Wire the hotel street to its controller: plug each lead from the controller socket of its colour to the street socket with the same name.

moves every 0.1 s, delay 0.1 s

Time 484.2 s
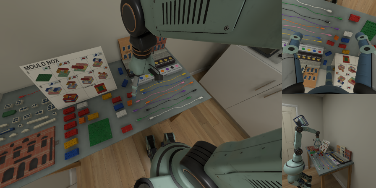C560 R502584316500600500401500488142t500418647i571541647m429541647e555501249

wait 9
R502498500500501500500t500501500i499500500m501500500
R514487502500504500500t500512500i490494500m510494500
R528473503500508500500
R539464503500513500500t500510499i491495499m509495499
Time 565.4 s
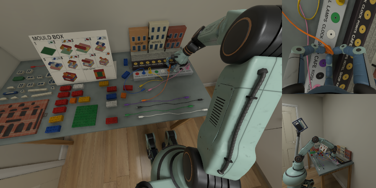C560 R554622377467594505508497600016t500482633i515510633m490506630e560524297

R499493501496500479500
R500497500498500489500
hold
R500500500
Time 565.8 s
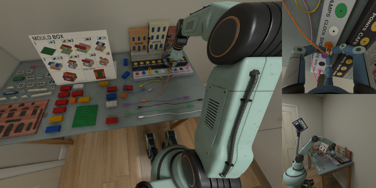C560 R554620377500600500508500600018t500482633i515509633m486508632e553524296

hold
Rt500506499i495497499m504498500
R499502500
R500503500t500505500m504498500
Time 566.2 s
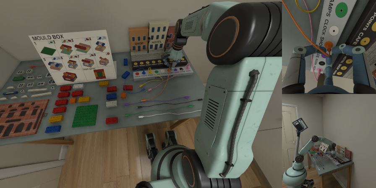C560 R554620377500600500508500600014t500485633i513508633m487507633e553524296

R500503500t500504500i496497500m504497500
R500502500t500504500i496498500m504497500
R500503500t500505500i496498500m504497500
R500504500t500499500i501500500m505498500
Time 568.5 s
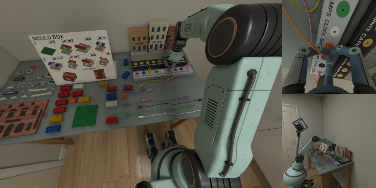C560 R554622377500600500508500600002t500491632i509505632m494503632e552525297

Rt500488502i512507502m486508503
Rt500496500i505503501m494503501
hold
hold
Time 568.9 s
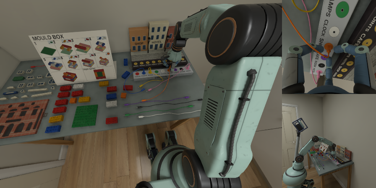C560 R554622377500600500508500600030t500476633i520511632m480512633e552525297

hold
R500498500
R500496500
R500492500
R500486500
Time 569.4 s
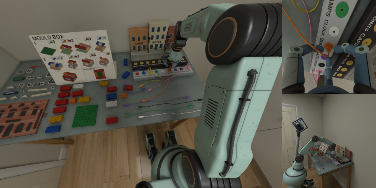C560 R554621377500600500508500600030t500477633i520511633m480511633e553524297

R500480500
R500474500
R500471500
R500478499
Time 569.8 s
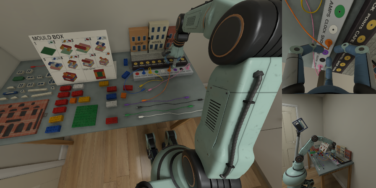C560 R554613377500600500508500600030t500477633i520511633m480511633e553522295

R500485500
R500493500
hold
hold
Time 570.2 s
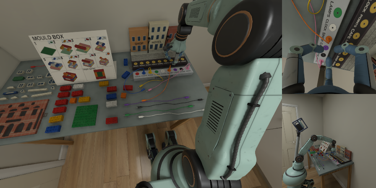C560 R554606377500600500508500600030t500477633i520511633m480511633e553521293

hold
R484501485500487500500t500503499i497499499m503499499
R467500470500472500500t500509496i489494494m511494494
R461499464500462500500t500504499i495497498m505498498
R462500465500457500500t500508496i489494493m511494493
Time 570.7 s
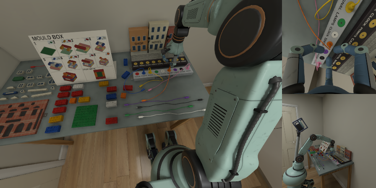C560 R547606370500600500488500599023t500480631i517510631m483510631e550517287

R465500467499456501500t500497502i504502503m496502503
R466499469499455501500i505503504
R468500471499454500500t500495503
R470500473500454500500
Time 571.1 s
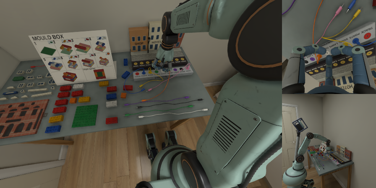C560 R531606356500600500430500571018t500482631i514508631m486508630e547511277

R472500474499455501500
R472500473499455501500
R472500474500456500500
R472500474500455500500
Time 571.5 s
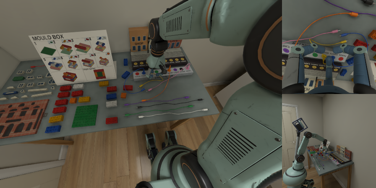C560 R519606344500600500401500510023t500480632i517510633m483510632e546508270

R472500474499455500500
R471500474499454501500
R470500473499454501500
R469501472499455500500
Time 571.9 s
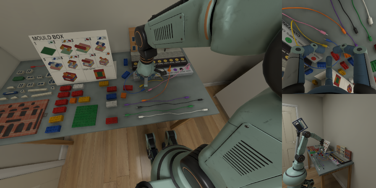C560 R506606333500600500416501445023t500480632i517510633m483510632e545506265

R467502470500455500500
R466505469499455501500
R466515469499457501500
R468526470499460501500
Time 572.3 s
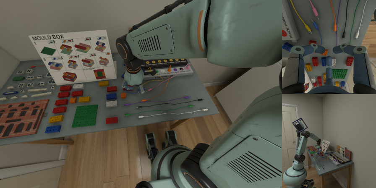C560 R492607320501600500469501405023t500480632i517510633m483510632e544505263

R475530477500472501500
R483528483500484501500
R491521491
R497513498499499500500
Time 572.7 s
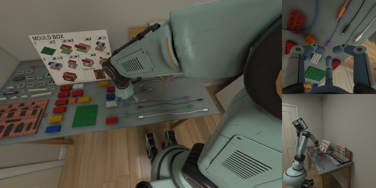C560 R481619310500600501513500401023t500480632i517510633m483510632e538507265

R500507500
R501504500
hold
hold
